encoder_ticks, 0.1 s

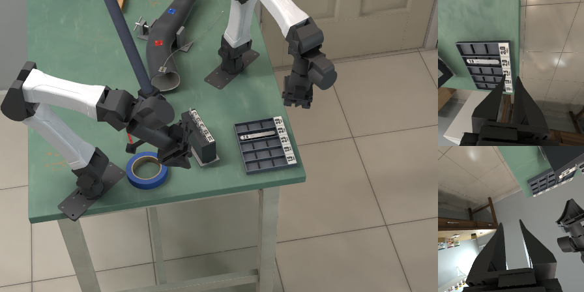R joints 24 -34 129 38 77 -1, 287 -158 966, 56 50 -67, -56 82 14, 30. L joints 16 11 96 71 78 -39, 345 212 904, -2 -21 -98, 81 57 -14, 20. Camera 1092 -954 2385, -42 48 -77, 77 64 -2
2321,1657,3518,2483,2924,2031,30,2225,2171,3137,2855,2936,1607,20

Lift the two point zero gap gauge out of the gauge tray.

2422,1551,3610,2381,2956,2045,30,2260,2150,3169,2845,2910,1515,20
